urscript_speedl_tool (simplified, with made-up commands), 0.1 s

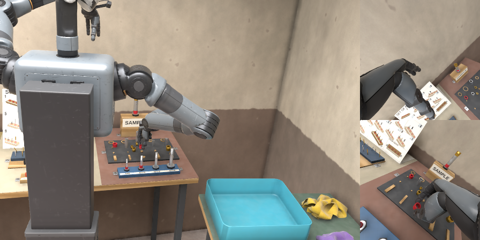R -116 788 1565, -13 99 -6, -43 0 90, 5, tips 16 30 124, 25 60 125, 6 43 69, -13 41 61. L -368 300 1664, 0 100 0, 11 0 -99, 96, tips 17 13 122, 29 -106 123, 6 -107 125, -18 -107 121. Camera 875, 3 38 92, 100 -9 0

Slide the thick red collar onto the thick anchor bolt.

right: speedl(in_tool([-0.066, -0.202, -0.092, 0.04, 0.06, -0.62]), a=5)
right: rq_move(255)
right: set_thumb([0.000, 0.000, 0.000])
right: set_index([0.000, 0.000, 0.000])
right: set_middle([0.000, 0.000, 0.000])
right: set_ring([0.000, 0.000, 0.000])
left: speedl(in_tool([0.003, 0.000, 0.000, 0.00, 0.00, 0.00]), a=5)
left: rq_move(0)
left: set_thumb([0.000, 0.000, 0.000])
left: set_index([0.000, 0.000, 0.000])
left: set_middle([0.000, 0.000, 0.000])
left: set_ring([0.000, 0.000, 0.000])
